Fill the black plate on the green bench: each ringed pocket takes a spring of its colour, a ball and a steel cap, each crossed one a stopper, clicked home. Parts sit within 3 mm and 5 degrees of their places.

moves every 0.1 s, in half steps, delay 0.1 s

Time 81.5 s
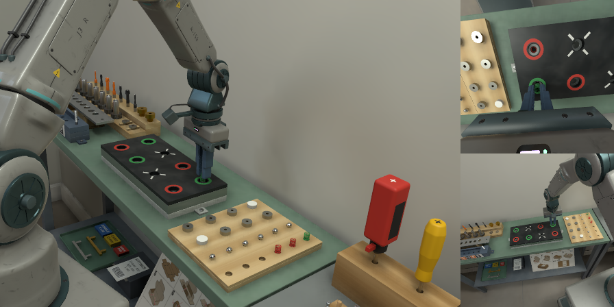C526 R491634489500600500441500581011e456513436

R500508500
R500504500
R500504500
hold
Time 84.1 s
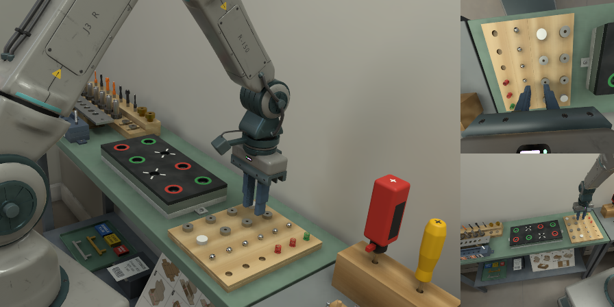C526 R521631447500600500441500581026e472505414

R542510442
R531516458
R516520476
R506518491
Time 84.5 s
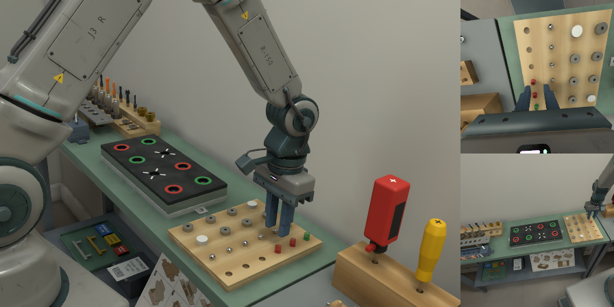C526 R529633435500600500441500581026e477507411

R502512499
R502506499
hold
hold
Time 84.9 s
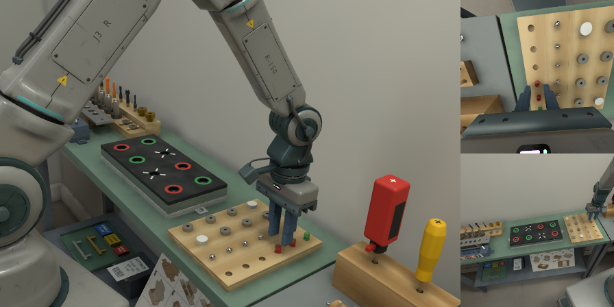C526 R530636435500600500441500581026e478508412

hold
R500510500
R500518500
R500522500
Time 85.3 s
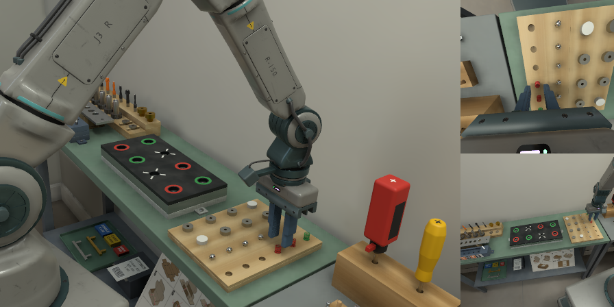C526 R530638435500600500441500581026e479509412

R500522500
R500516500
R500508500
R500504500
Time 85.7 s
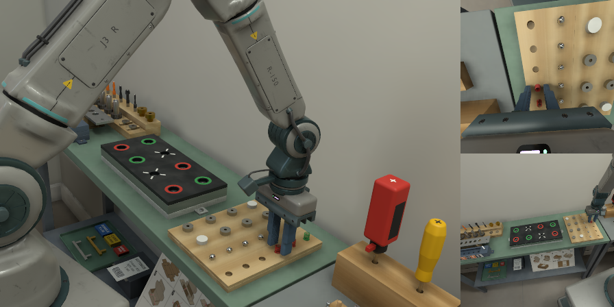C526 R530641435500600500441500581026e481511413

hold
hold
R500498500500498500480
hold
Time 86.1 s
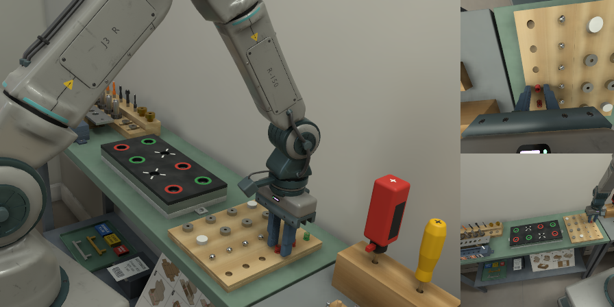C526 R530641435500600500440500580021e481511413

R500500500
hold
hold
hold
R498490501
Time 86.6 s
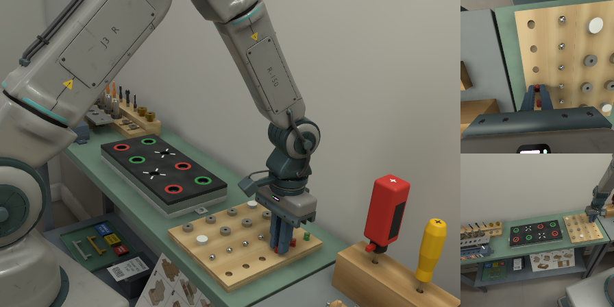C526 R530641435500600500440500580011e481511413

R495476503
R483460515
R469450530
R450450549
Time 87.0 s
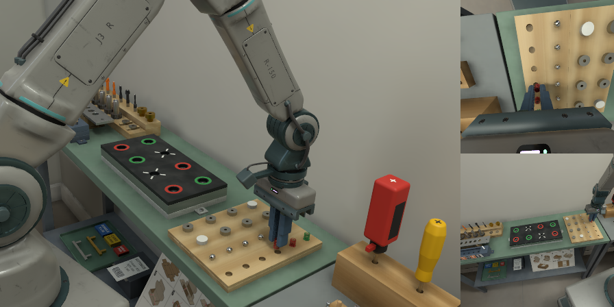C526 R527635437500600500440500580011e475506412

R435456563
R428472571
R427486572
R427496572
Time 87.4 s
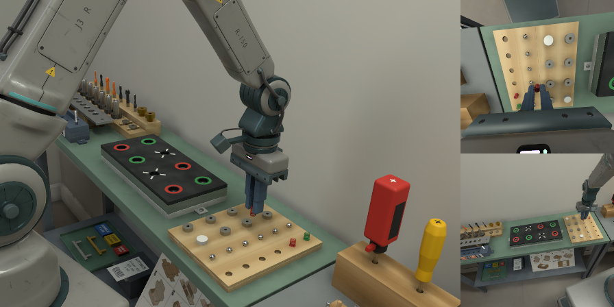C526 R513627451501600500440500580011e464502416

R428500571
R429500573
R429500573
R428500571
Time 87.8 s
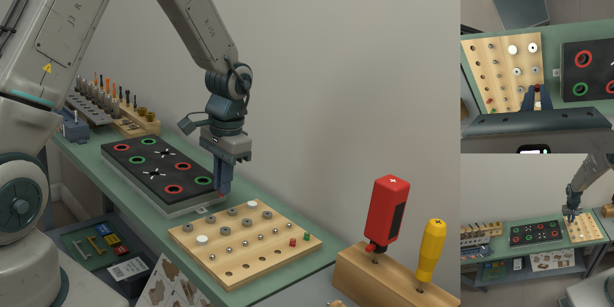C526 R498627467500600500440500580011e456503423

R428500571
R428500571
R427500572
R427500572
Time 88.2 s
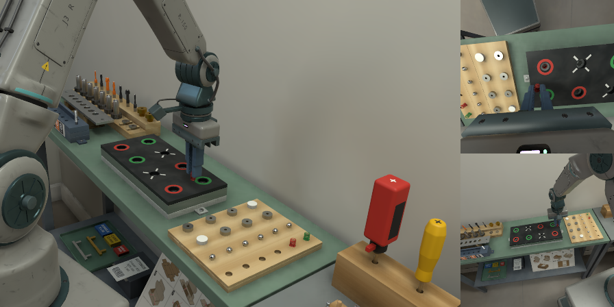C526 R482627483500600500440500580011e448506430

R428500571
R428500571
R428498571
R429498573
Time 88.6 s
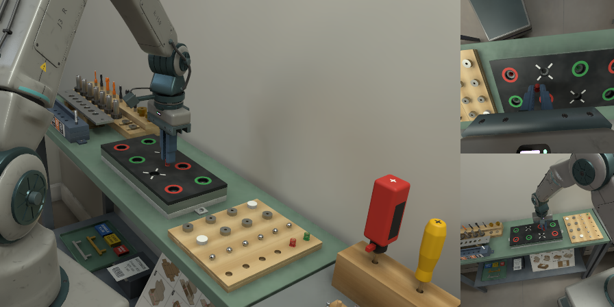C526 R466627498500600500440500580011e441510437

R429500573
R428500571
R428500571
R432502569
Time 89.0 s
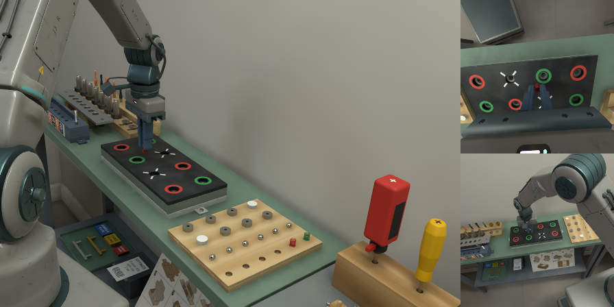C526 R451627514500600500440500580011e433517445

R436504564e463540536
R448508550
R463512536
R484514519
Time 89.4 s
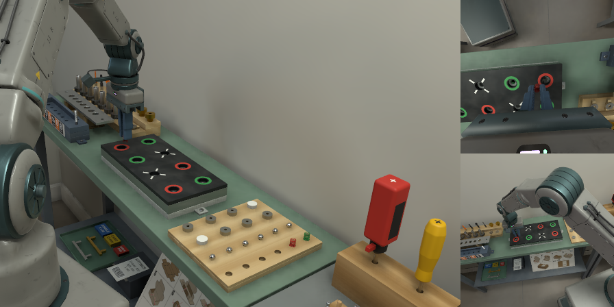C526 R438628527500600500440500580011e427525452

R495514508
R498510501
R500506500
hold
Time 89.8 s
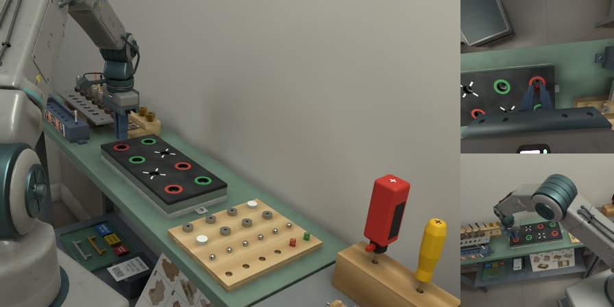C526 R436631529500600500440500580011e427526453

hold
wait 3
R499506498
R499514498
R500516500
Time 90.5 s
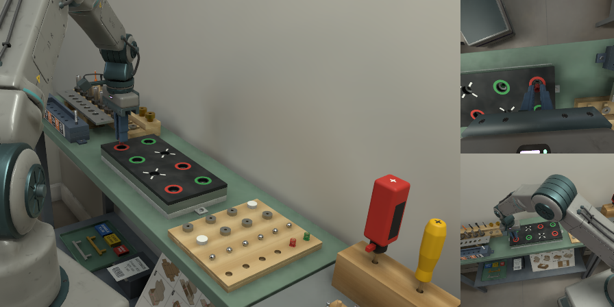C526 R436632528500600500440500580011e427527453

R500514500
R502510499
R502508499
R500506500
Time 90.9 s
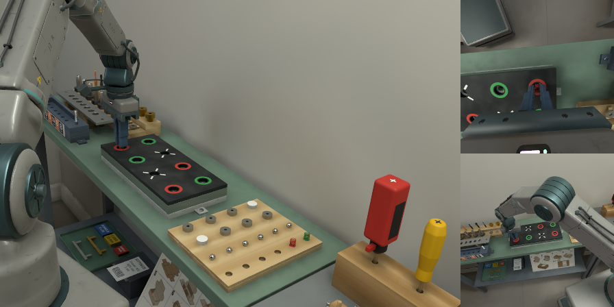C526 R436635528500600500440500580011e427528454

R500504500
R500502500
hold
hold
R500500500500500500515
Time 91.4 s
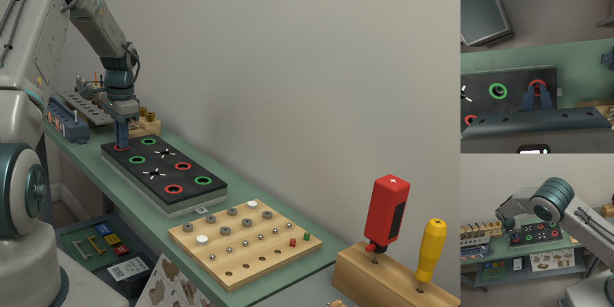C526 R436636529500600500440500580011e427529454

hold
hold
hold
hold
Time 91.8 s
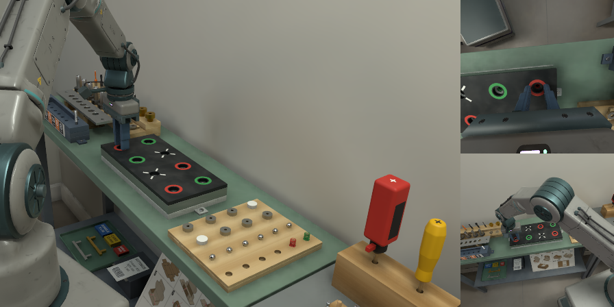C526 R436636529500600500440500580026e427529454

hold
R499492498
R502486496
R517480485
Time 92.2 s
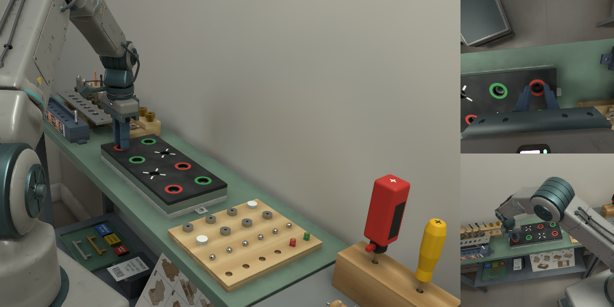C526 R436634528500600500440500580026e427528454

R535478469
R559482450
R576492436
R585498428
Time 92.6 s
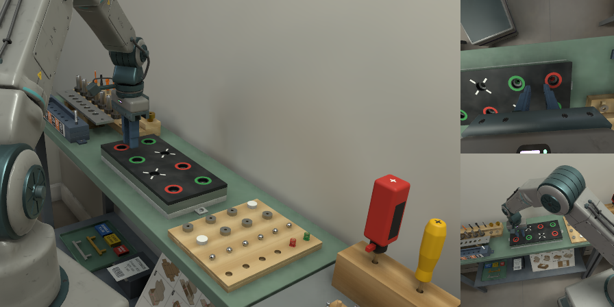C526 R448631518500600500440500580026e433520448

R586498425
R586500425
R586500425
R587500427
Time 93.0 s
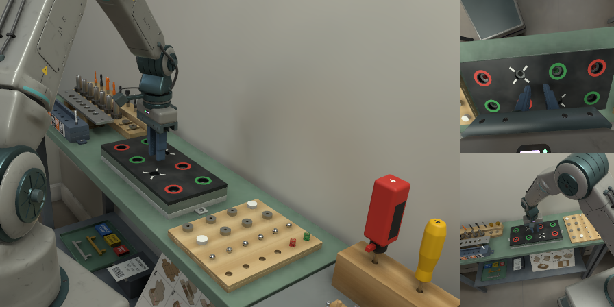C526 R467631502500600500440500580026e442513440

R587500427
R586500425
R586500425
R586500425
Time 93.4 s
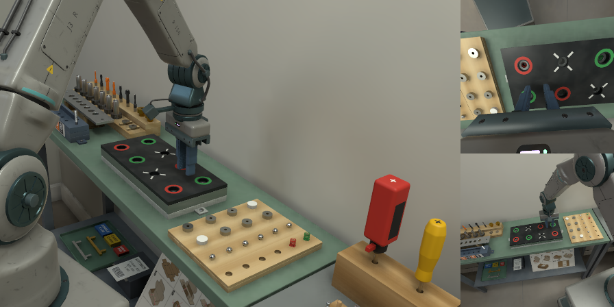C526 R485631486500600500440500580026e452509433

R587500427
R587500427
R586500425
R584500426
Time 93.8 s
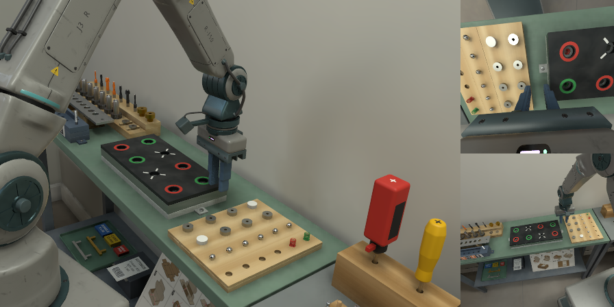C526 R504631469500600500440500580026e462507425

R585500428
R587500427
R587500427
R581500430
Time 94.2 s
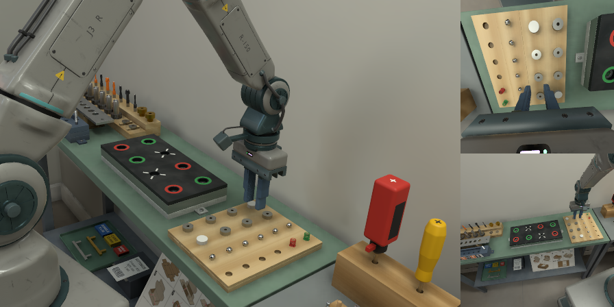C526 R523631453500600500440500580026e473508418

R575504434
R560512448
R543518463
R524518481
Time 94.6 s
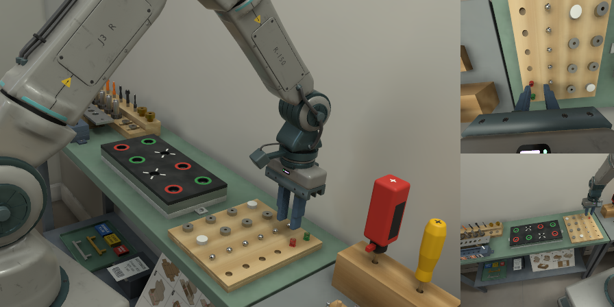C526 R536633441500600500440500580026e481511413

R510518494
R502512499
R500506500
hold
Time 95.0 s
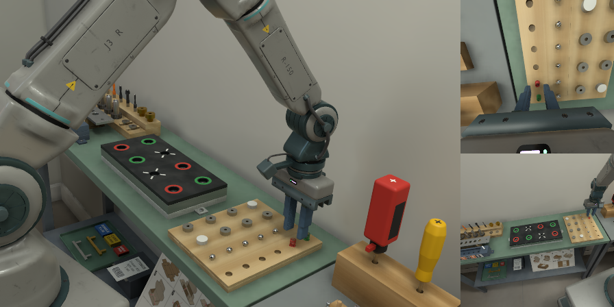C526 R537636441500600500440500580026e483512414

R500502500
hold
hold
hold
R500508500
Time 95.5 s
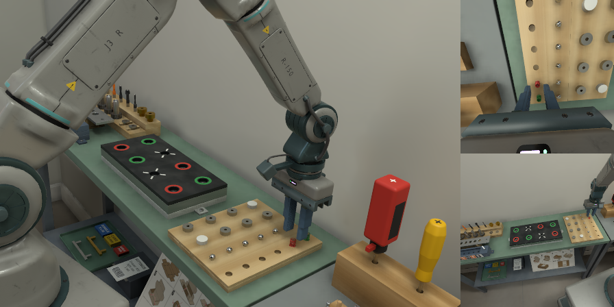C526 R537636441500600500440500580026e483512414

R500516500
R500522500
R500520500
R500514500
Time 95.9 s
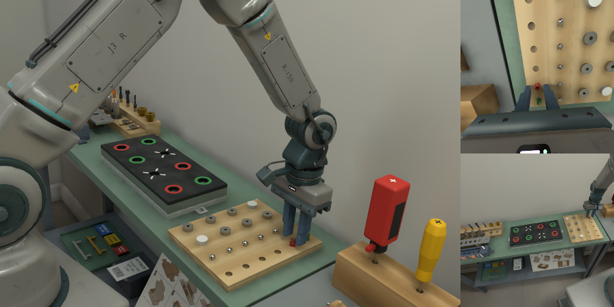C526 R537640441500600500440500580026e485515415

R500508500
R500504500
hold
R500500500500502500481
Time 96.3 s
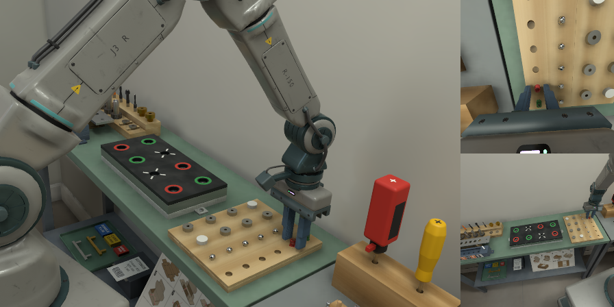C526 R537641441500600500440500580026e485515415

hold
R500500500500500500500
hold
hold
R500500500500500500496
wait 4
R500488500
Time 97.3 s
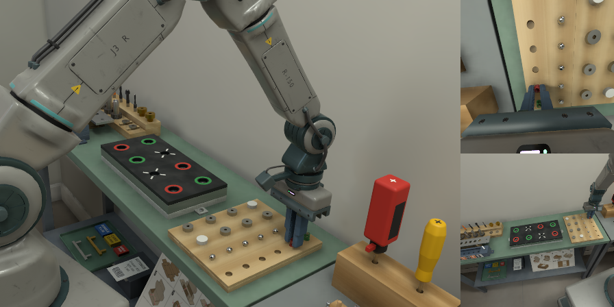C526 R537641441500600500441500580011e485515415

R498474504
R483460518
R467452534
R450450553
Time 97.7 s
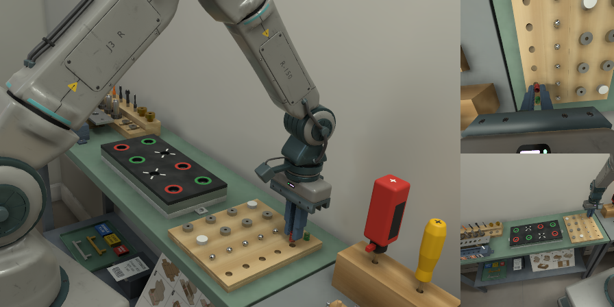C526 R535635443500600500441500580011e480511415

R438456568
R431472575
R429488576
R432496576
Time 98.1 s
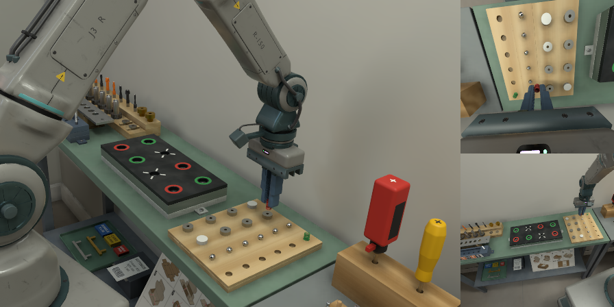C526 R522627458500600500441500580011e469507420

R432498576
R429500576
R429500576
R432500576
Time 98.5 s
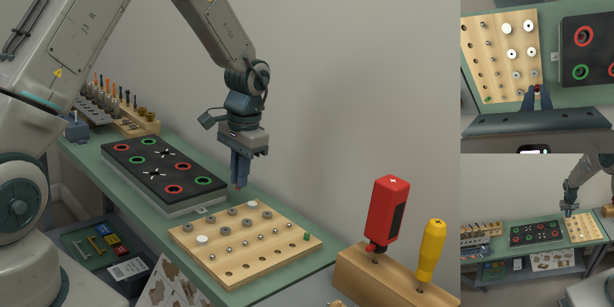C526 R506627475500600500441500580011e461508427

R433500575
R432500576
R431500575e460518538
R434502573
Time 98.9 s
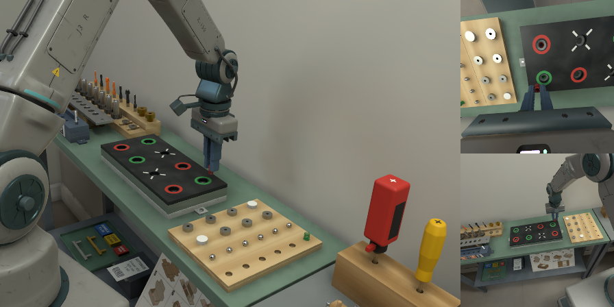C526 R491627492500600500441500580011e453511435

R440504567
R454508551
R466512537
R482516520
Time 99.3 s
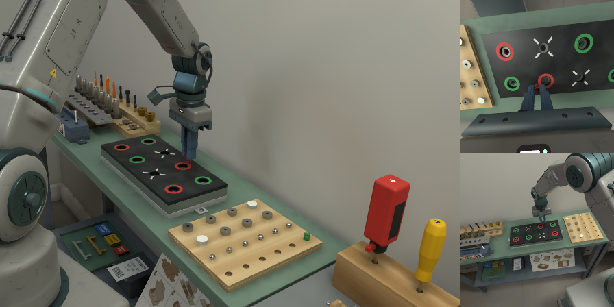C526 R479628504500600500441500580011e448516442

R493514509
R498510501
R500506500
hold
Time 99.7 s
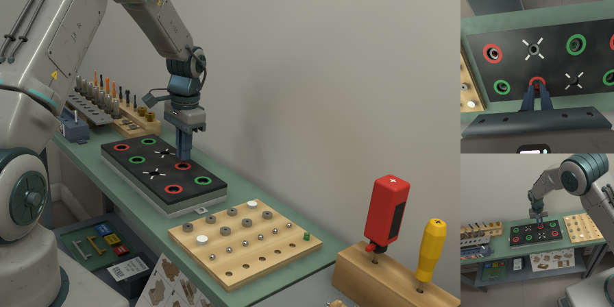C526 R478631506500600500441500580011e448517443

hold
hold
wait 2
R499506498
R499512498
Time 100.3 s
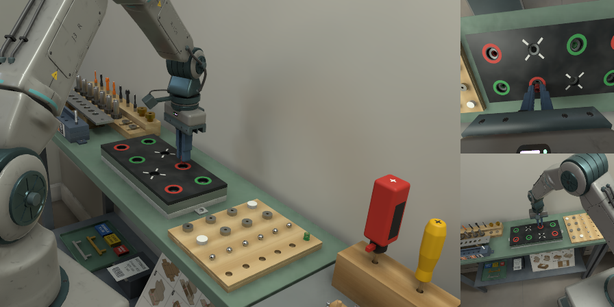C526 R478632506500600500441500580011e448518443

R500516500
R501514502
R500510500
R500508500
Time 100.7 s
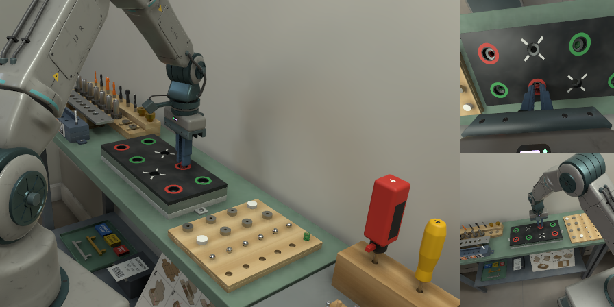C526 R478635506500600500441500580011e449519444

R500506500
R500504500
hold
hold
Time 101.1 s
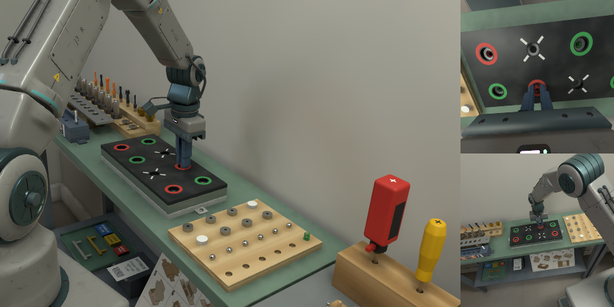C526 R478636506500600500441500580011e449519445

R500500500500500500515
hold
hold
hold
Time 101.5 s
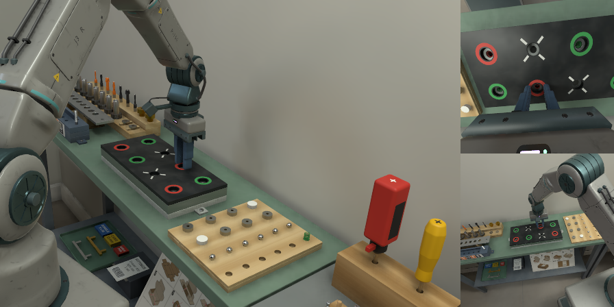C526 R478636506500600500441500580026e449519445

hold
hold
R500494500
R502486496
R515480486
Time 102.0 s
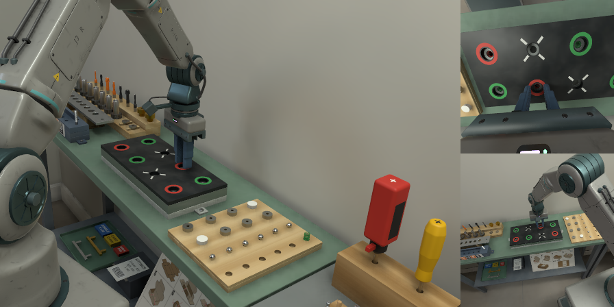C526 R478634506500600500441500580026e449519444

R532478471
R554484454
R570492437
R578496432
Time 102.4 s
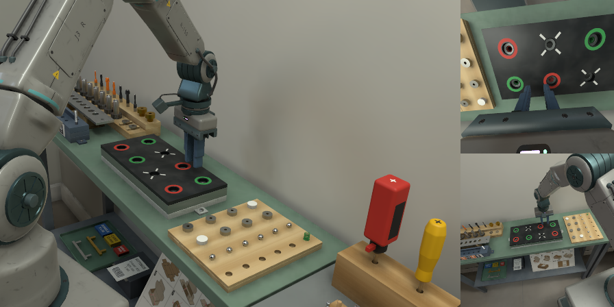C526 R488631497500600500441500580026e454515439

R580498431
R579500429
R579500429
R579500429
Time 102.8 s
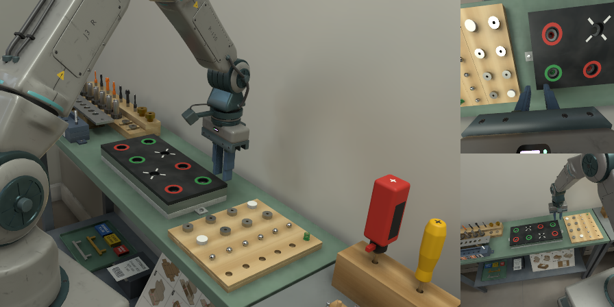C526 R506631481500600500441500580026e463512431

R580500431
R580500431
R580500431
R580500431
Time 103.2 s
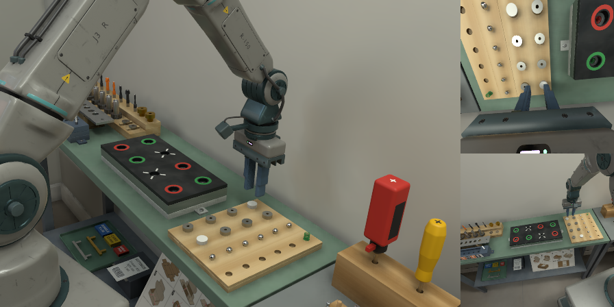C526 R523631466500600500441500580026e472512424

R578500432
R576502433
R569506437
R554510451
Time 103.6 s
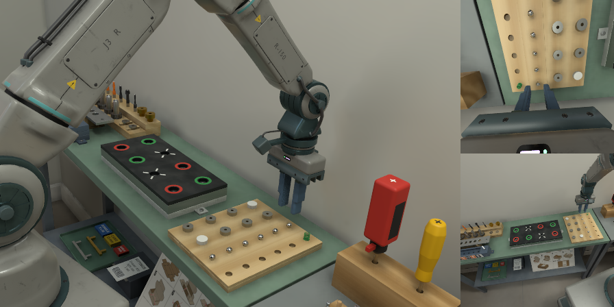C526 R540631451500600500441500580026e482514418

R539516467
R522520482
R509518492
R502512499
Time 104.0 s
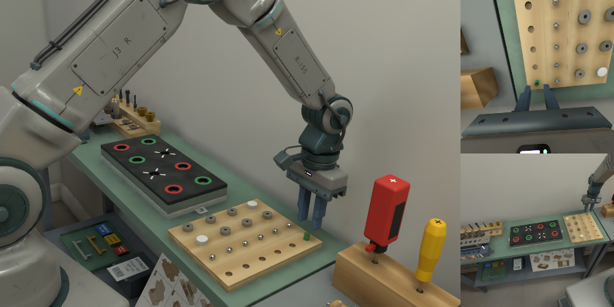C526 R545635447500600500441500580026e486517416

R500508500
hold
hold
hold
R500508500
